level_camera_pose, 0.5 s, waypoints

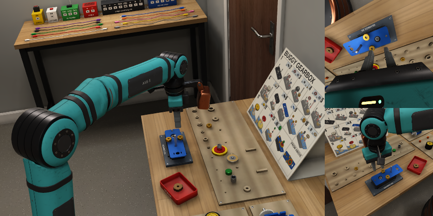R -27 818 1218, 0 100 0, 2 0 100, 30. Camera 928, -5 53 85, 99 10 0
R493704554500600500502500600030

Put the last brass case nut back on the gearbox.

R513714570500600500410500543030
